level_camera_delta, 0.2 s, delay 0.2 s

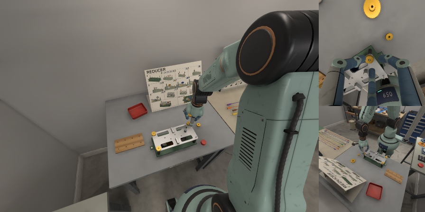R 189 604 411, 0 100 0, 70 0 -72, 35, tips 0 -25 146, 22 13 146, -22 13 146. Base. Camera 715, 0 76 65, 100 0 0

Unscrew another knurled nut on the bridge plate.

R492520497500554500492t500504500i497498500m504498500 B500500500
